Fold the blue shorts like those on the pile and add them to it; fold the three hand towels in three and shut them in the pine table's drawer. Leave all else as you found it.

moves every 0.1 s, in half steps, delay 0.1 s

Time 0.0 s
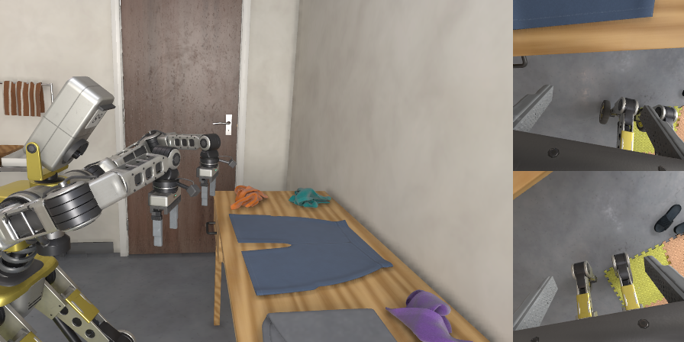C514 R444613494500600500488500401110e413570430 L462618593500600500488500401110e402574632

hold
R508478488499498497500 L502476508499498497500
R519442470499494490500 L504438519500492493500
R525416457500492486500 L506412525501490491500
R526410455500494486500e467456488 L504406527501490491500
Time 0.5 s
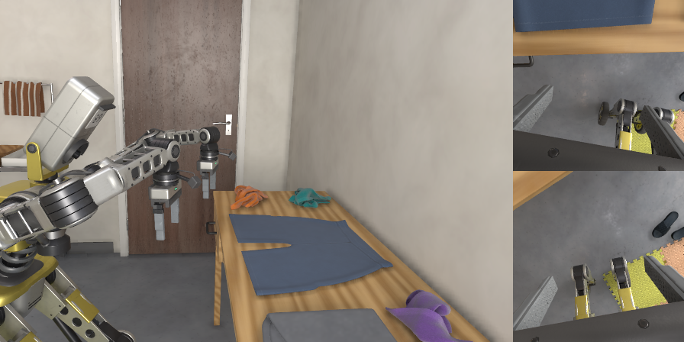C514 R448602489506600500491500400110e410566428 L463607596504600500492500400110e400572632

R528412456499494487500e464450494 L506408528501490491500
R528412456499492487500e463448498 L505408529499488490500
R529412454500492486500e467454500 L506408528501488491500
R529412454500492486500e471462505 L506408528501490491500
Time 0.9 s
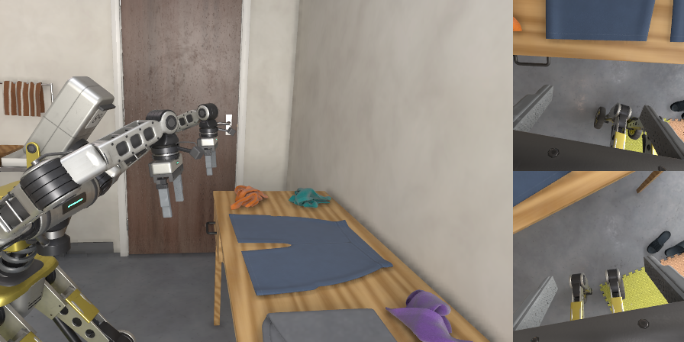C514 R454583479516599500497501400110e403556427 L464587603511599501501500400110e399565629

R528412456500492486500e471460512 L506406528501490491500
R529412459498492485500e475464517 L505408529501490491500e498454470
R528412456498492485500e484472521 L506408528501490491500e491444461
R529414454500494486500e491476525 L506408528501488491500e491436451
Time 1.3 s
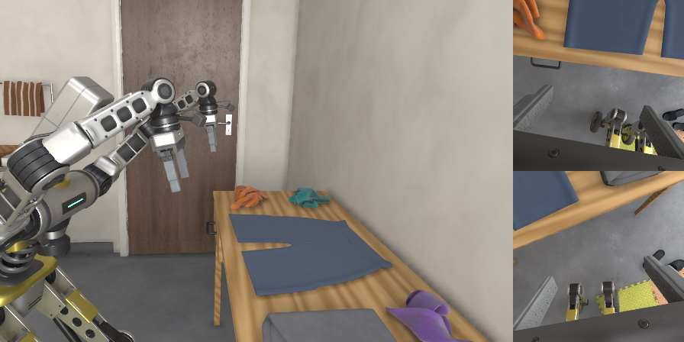C514 R460563470526596501503501400110e398548431 L465567609517598502508500400110e399555622

R520436468499496490500 L506432520500492493500e492452460
R509472487499498494500 L502470511500496496500e496478481
R504496498 L502496504
hold
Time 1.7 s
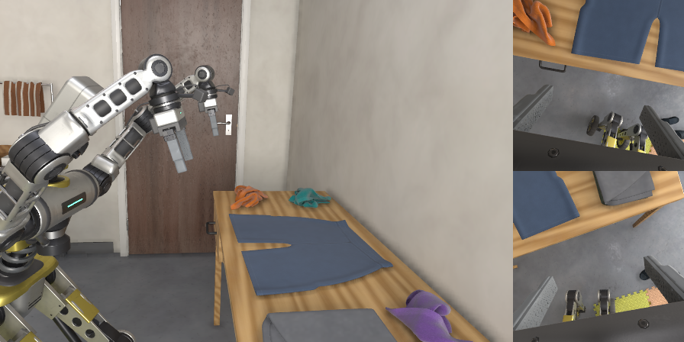C514 R463555466531595502505500400110e397546434 L465558611521598502512500401110e398549616

hold
B500500504
B500500513
B500500526
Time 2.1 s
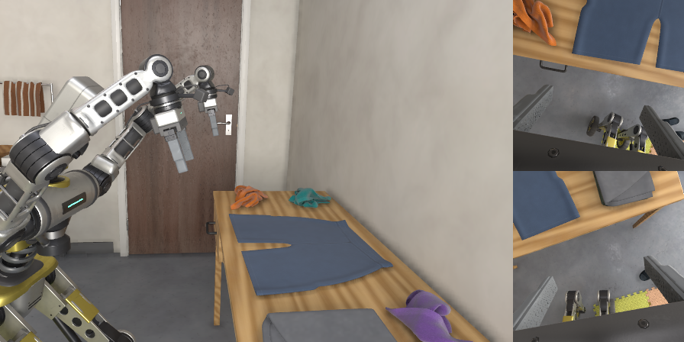C514 R464555467531595502506500400110e398546434 L464558613521598503514500401110e396549617

R501500503 L498500503 B500500539
B500500550
R501500503 B500500560
R501500503 L499500502 B500500567
